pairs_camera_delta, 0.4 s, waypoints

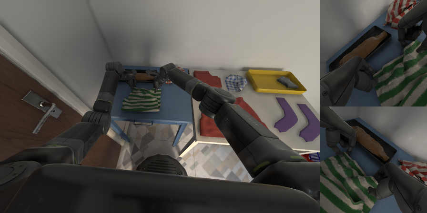R -37 -119 768, -21 74 64, -23 -68 70, 9, tips 15 29 124, 15 64 126, 6 43 74, -10 40 66, -21 39 60. L -190 -133 781, 8 73 68, -24 67 -70, 0, tips 16 -37 122, 16 -55 123, 6 -43 72, -10 -40 64, -21 -39 58. Base. Head 5 55. Camera 1373, 0 -54 -84

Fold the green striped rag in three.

R: position x=-1 y=+0 z=+0 grip=-9 thumb thumb_x=+0 thumb_y=+5 thumb_z=+0 index index_x=+1 index_y=-6 index_z=+0 middle middle_x=-1 middle_y=+0 middle_z=+0 ring ring_x=+0 ring_y=+1 ring_z=+0 little little_x=+0 little_y=+0 little_z=-1 | L: position x=+0 y=-1 z=+1 grip=+1 thumb thumb_x=-1 thumb_y=+0 thumb_z=+2 index index_x=-1 index_y=-2 index_z=+2 middle middle_x=+0 middle_y=+0 middle_z=+2 ring ring_x=+0 ring_y=+0 ring_z=+2 little little_x=+0 little_y=+0 little_z=+2
